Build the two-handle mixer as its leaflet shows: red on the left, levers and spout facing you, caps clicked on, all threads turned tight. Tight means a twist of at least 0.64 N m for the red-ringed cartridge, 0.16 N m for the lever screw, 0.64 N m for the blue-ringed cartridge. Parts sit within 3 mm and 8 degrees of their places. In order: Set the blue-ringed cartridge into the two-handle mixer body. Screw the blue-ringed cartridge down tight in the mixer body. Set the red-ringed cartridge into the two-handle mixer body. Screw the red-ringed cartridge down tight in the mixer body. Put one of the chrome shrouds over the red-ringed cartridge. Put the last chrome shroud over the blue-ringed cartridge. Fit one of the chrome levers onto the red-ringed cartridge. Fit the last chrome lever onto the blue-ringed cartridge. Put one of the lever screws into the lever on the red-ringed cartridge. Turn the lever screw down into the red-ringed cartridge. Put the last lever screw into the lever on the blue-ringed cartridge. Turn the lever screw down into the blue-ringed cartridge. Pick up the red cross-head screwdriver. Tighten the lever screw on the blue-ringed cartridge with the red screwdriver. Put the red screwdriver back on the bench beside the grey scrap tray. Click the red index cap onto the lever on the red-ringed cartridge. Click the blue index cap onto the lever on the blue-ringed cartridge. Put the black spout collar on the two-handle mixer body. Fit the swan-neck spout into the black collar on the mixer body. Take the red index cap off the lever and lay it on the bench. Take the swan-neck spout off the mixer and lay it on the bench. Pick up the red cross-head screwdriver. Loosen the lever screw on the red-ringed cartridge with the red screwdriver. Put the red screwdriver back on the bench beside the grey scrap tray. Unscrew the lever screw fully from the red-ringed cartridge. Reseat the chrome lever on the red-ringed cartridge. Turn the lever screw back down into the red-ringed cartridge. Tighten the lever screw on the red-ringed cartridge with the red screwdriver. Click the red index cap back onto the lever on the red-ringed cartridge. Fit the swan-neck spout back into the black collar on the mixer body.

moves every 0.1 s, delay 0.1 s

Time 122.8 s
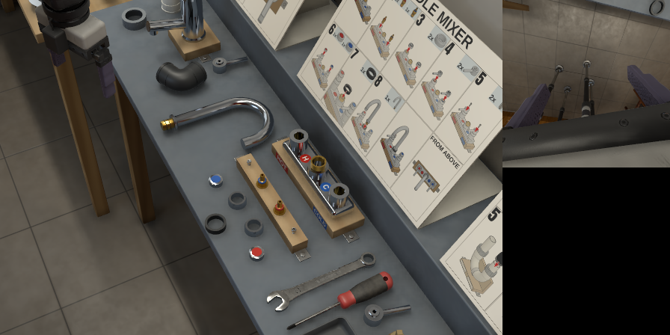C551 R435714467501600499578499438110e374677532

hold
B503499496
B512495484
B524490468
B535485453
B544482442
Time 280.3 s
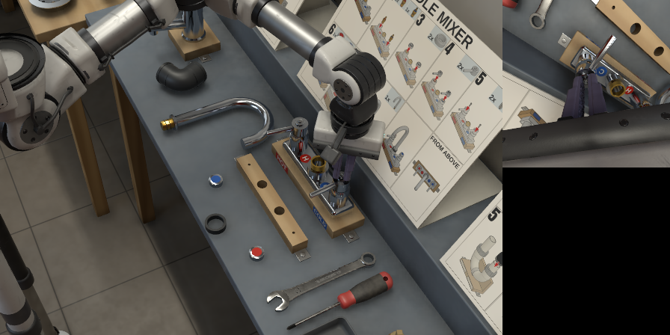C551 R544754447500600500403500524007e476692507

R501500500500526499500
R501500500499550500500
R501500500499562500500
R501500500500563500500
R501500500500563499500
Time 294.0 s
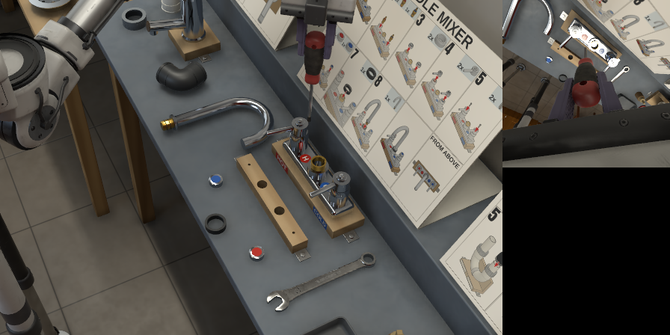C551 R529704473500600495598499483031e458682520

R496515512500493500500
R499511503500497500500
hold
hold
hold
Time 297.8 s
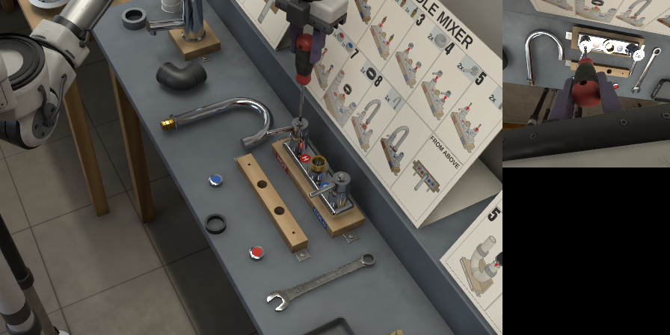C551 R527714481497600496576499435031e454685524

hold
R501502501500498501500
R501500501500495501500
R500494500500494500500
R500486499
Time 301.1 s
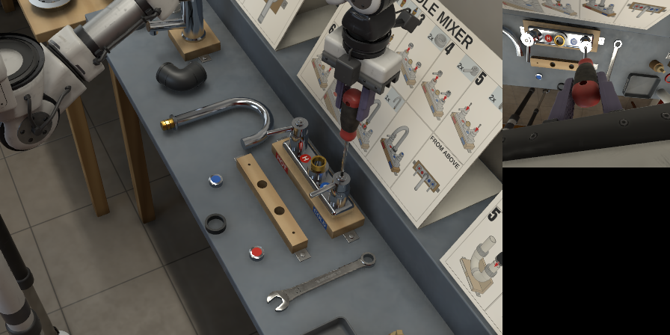C551 R544714447497600496574499432031e476682502

R501505501500519501500
R501505501500524501500
R501505500500524500500
R500505500500524500500
R501505501500522500500
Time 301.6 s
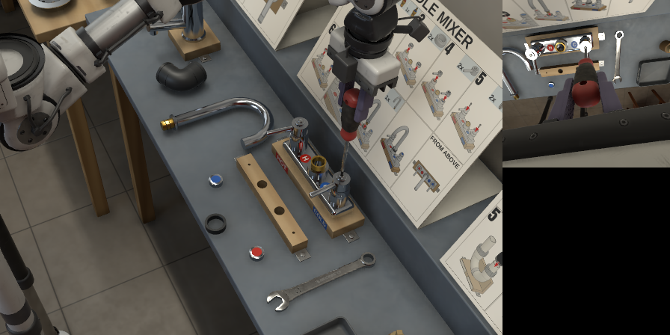C551 R544714448496600497551499414031e478684501

R501504501500514501500
R501504501500506501500
R500504500
hold
R500504500500501500500
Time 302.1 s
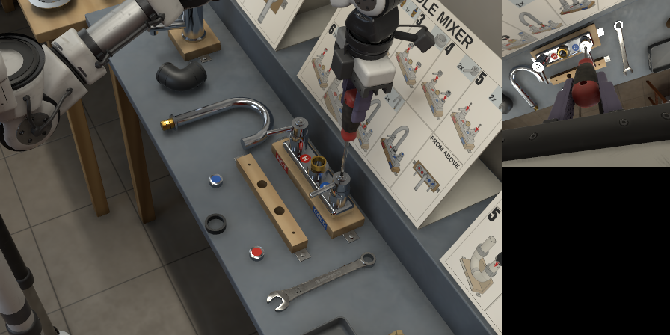C551 R545714448495600498531499405031e479685500

R500504501500508500500
R500504501500515500500
R501504501500513501500
hold
hold
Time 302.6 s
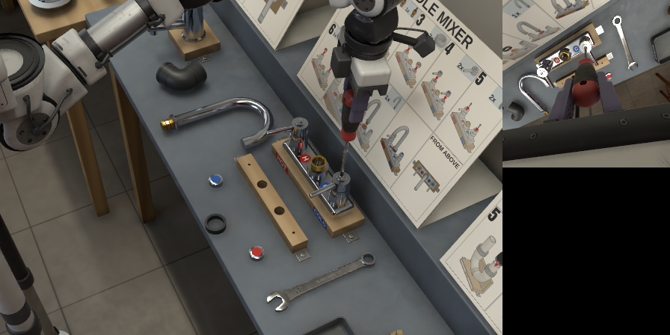C551 R544714448495600498517499402031e479686500

R500504500
R500504500501501500500
R500504500500508500500
R500504501500515500500
R501504501500513501500
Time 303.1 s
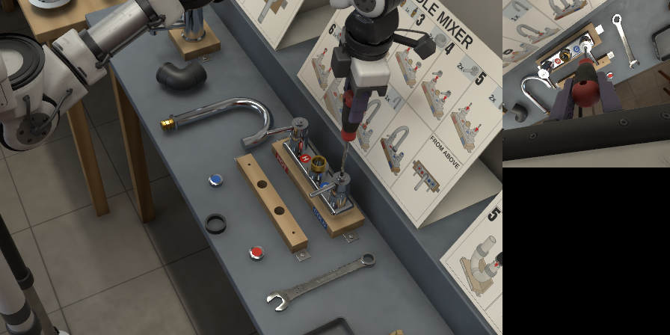C551 R544714448495600499512499401031e479686500

hold
hold
hold
R500504500501509500500e496491500
R500504500501517500500e495489500
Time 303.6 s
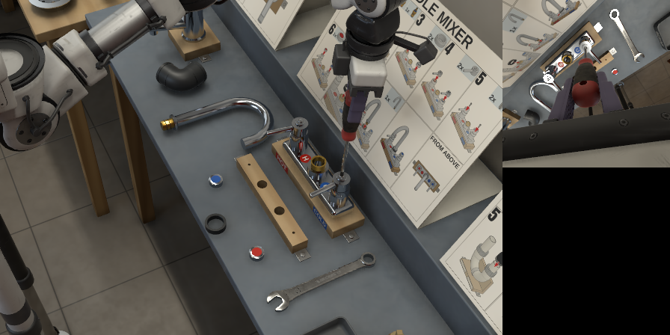C551 R545714448495600499501499400031e480686500

R500504501500513500500e498494500
Re499499501
R501504501500501501500
hold
hold
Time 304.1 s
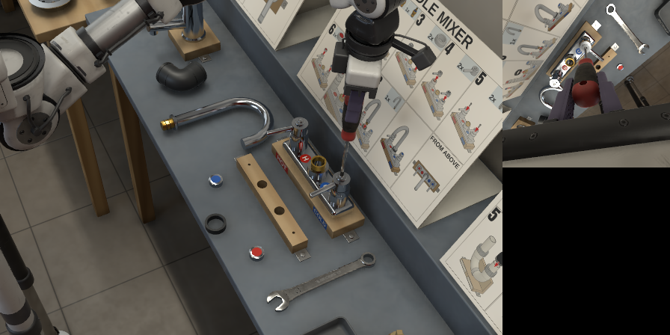C551 R545714448495600500485499401031e478683500

R500504501501509500500
R500504501500516500500
R500504501500513500500
hold
hold
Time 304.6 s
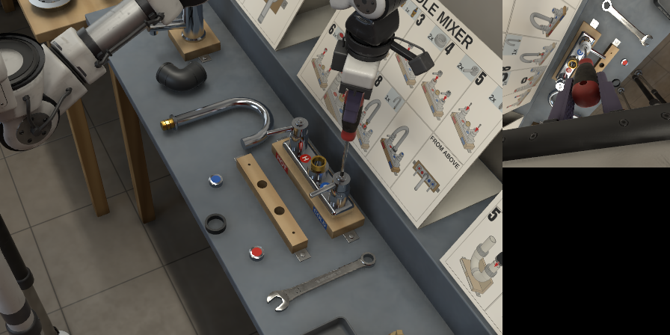C551 R544714448496600500471499404031e478684500

R501501500501496501500
R501498500501492501500
R500490500501489500500
R499483501501484499500
R499481500502470499500
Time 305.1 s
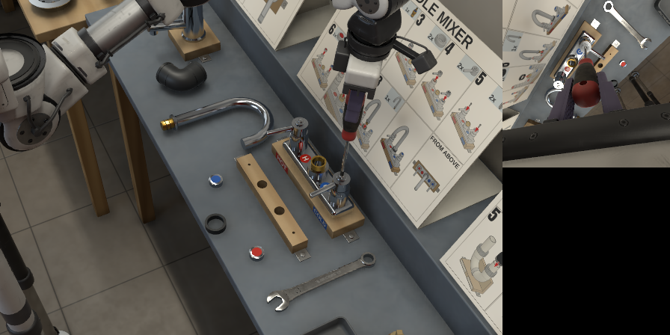C551 R545713448495600500479499402031e479682499

R500484500503455499500
R501486500503447499500
R500486500503446499500
R500486500503446499500
R500486499503445498500
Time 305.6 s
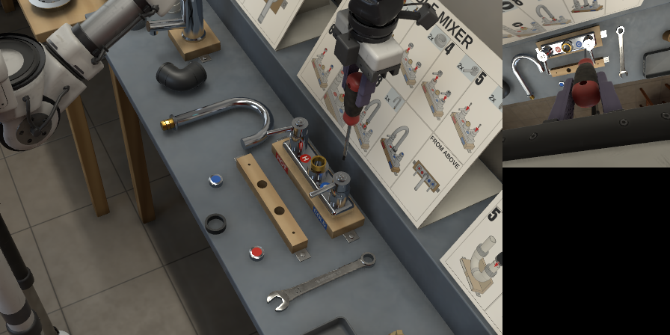C551 R545704448496600502553504415031e476674496

R500486500502445498500
R500486500502445498500e496490495
R500486500502445498500e498492495
R500487500503446498500e499495495
R500487500502446498500e499496495
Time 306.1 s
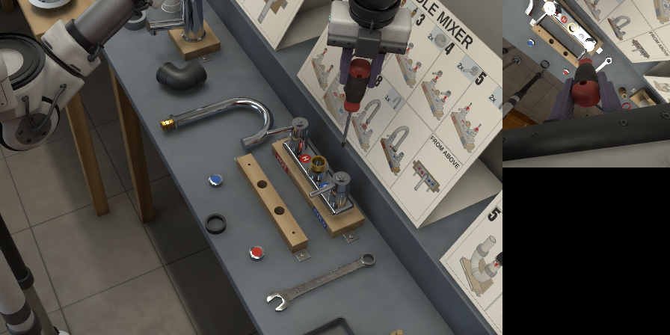C551 R545697448497600502600503497031e474668493

R500490500502445498500e497493495
R500499499502445498500e496493498
R500508499502445497500
R500514500502445497500e500505507
R500514501501445497500e506515510
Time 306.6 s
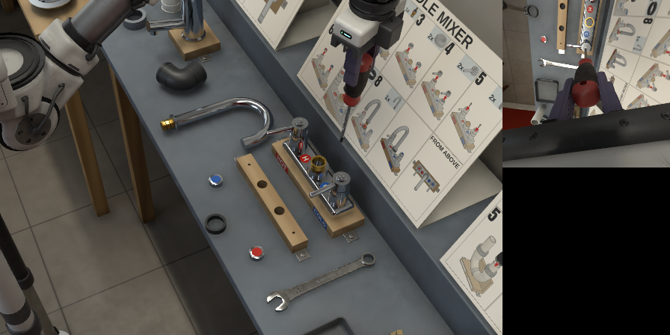C551 R545695448498600503558498582031e472664491

R500514501501445498500e506515508
R500514500501445498500e501507505
R500513499501446497500e501506505
R500513500501446497500e500504505
R501513500501445497500e502507505
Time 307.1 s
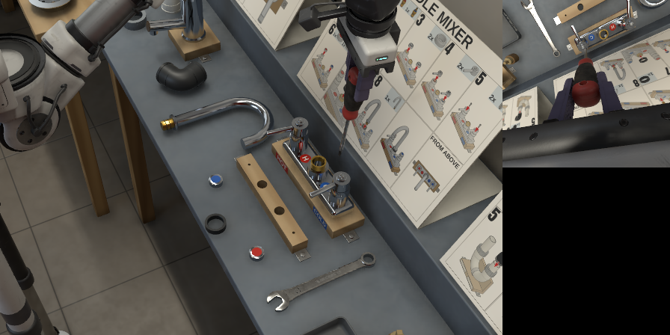C551 R545702448500600504464496593031e473670495

R500514500501445497500e501505505
R500514500500450497500e499502505
R500512501500458498500e501507505
R500507501500474499500e503510504
R500503500
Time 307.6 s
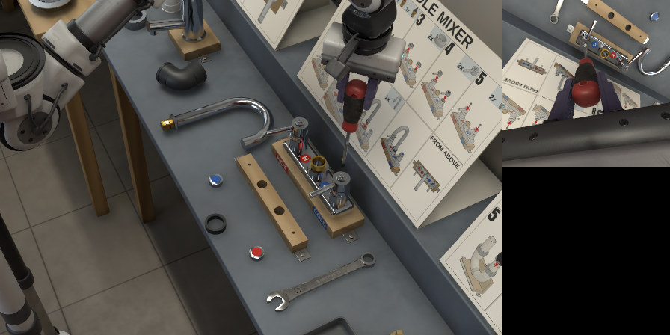C551 R545709448501600505404499529031e474672498

hold
R500499499500500500500
hold
R500501500
R500507500
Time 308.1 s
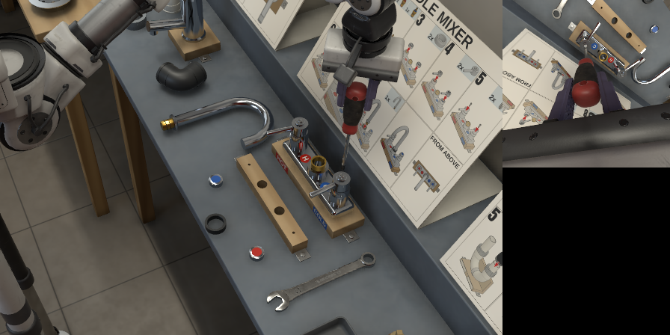C551 R545710448500600505402500520031e474674498

R500512499
R500514499
R500511499
R500507500
hold
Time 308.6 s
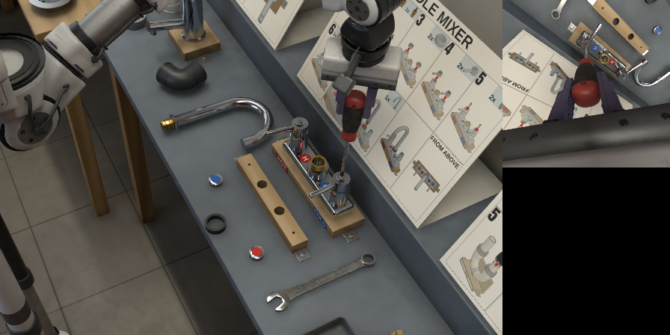C551 R545714447501600505402500521031e475675499

hold
R501506500500509500500
R500506500500519500500
R501506501500524500500
R501506501500523501500
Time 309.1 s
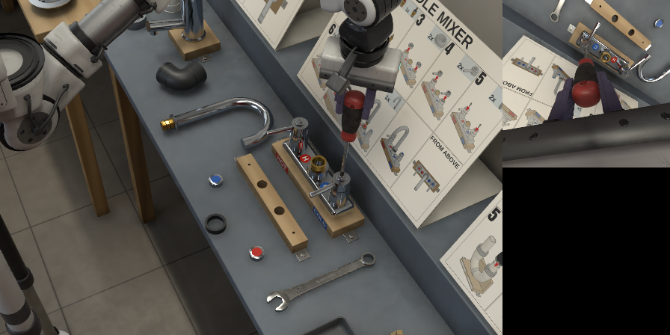C551 R545714447502600505405500533031e475676500

R501506501500515501500
hold
hold
R501506500500509500500
R501506500500516500500
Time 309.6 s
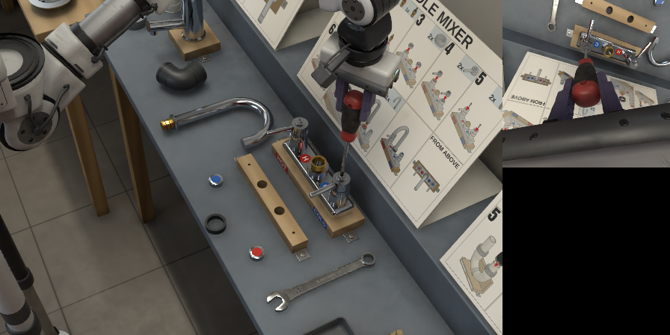C551 R545714447503600504415500552031e475677500

R501506501500513500500
hold
hold
hold
R501506500500509500500
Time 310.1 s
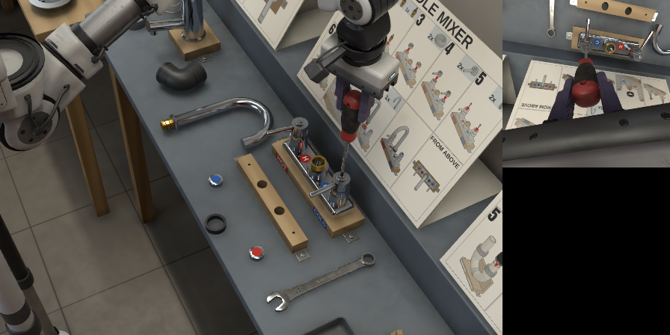C551 R545714447503600504424500565031e475678501

R501506500500516500500
R501506501500513500500
hold
hold
hold
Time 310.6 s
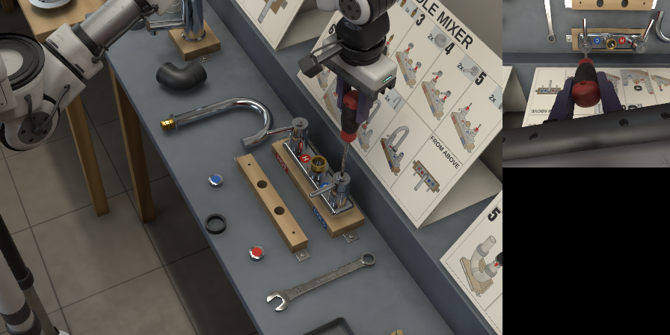C551 R545714447504600503435500576031e475679501

R501506501500509500500
R501506500500517500500
R501506500500513500500
hold
R502506501500501500500
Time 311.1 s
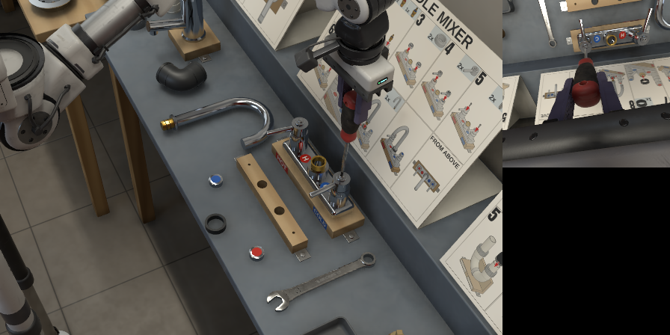C551 R545714447504600503447500585031e475680502

hold
hold
R501506500500509500500
R501506500500516500500
R501506501500513500500
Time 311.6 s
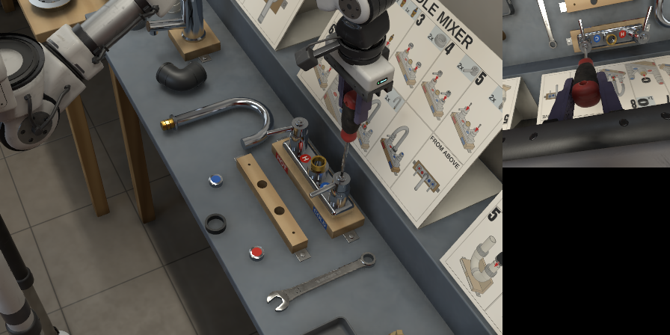C551 R545714447504600502451500587031e475680502

hold
hold
hold
R501506500501509500500
R501506500500517500500
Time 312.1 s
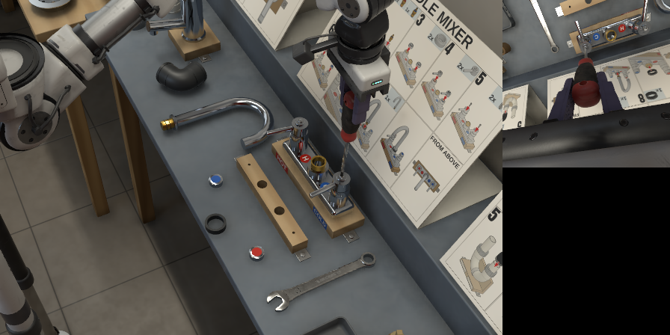C551 R545714447505600502462500592031e476681502

R501506501500513500500
R501506501500505500500
hold
hold
R501506500500509500500
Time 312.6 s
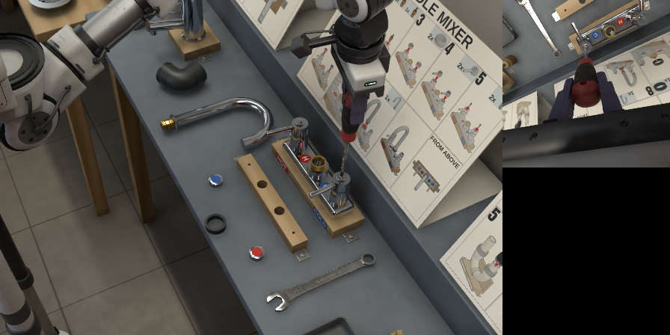C551 R545714447505600501477500597031e476682503

R501506500500516500500
R501506501500513500500
R501506501500506500500
hold
hold
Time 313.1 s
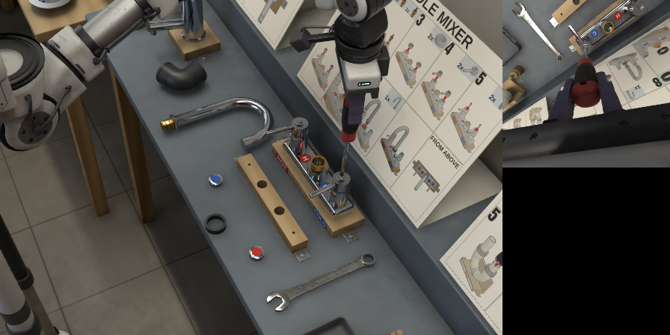C551 R544714447505600500492500600031e476683503

R502506500500510500500
R502506500500519500500
R501506500500524500500
R501506500500523500500
R501506500500515500500
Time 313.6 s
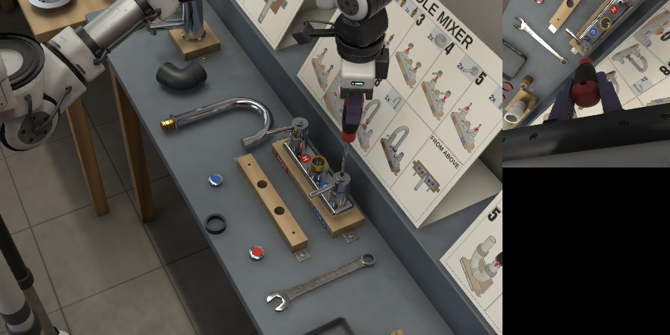C551 R545714447505600499514500599031e476684503

R501506501500506500500
hold
hold
R501506500500509500500
R501506500500516500500
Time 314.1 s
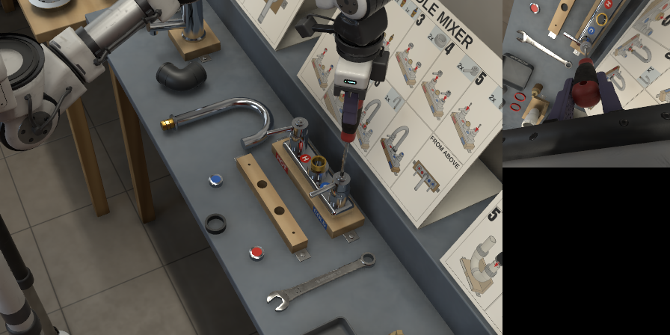C551 R544714447505600499527500596031e477685503

R501506500500513500500
hold
hold
R501506500500509500500
R501506500500517500500e497497502
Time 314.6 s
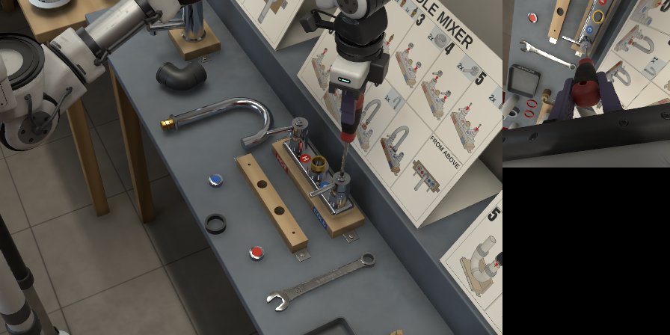C551 R544714447505600498541500591031e477686504

R501506500500513500500e496495502
R502506501500505500500
hold
hold
R501506500500509500500
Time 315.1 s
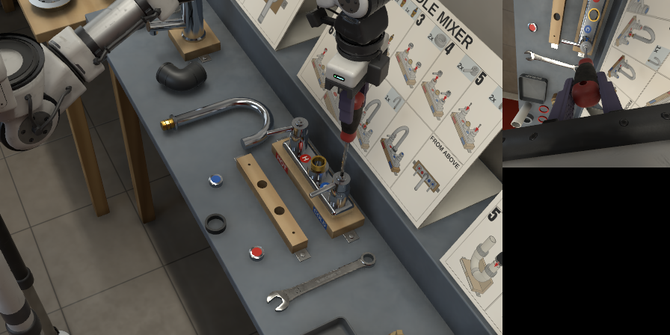C551 R544714447504600497555500583031e476684504

R501506500500516500500
R501505500500513500500
hold
hold
R501505500500509500500
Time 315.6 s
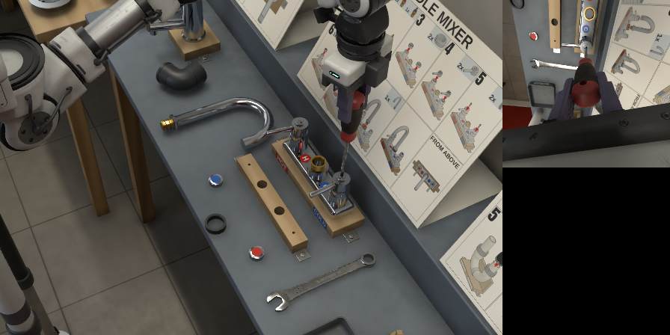C551 R544714447504600497567500574031e477685503

R501505500500517500500
R501505500500513500500
hold
hold
R501505501500514500500
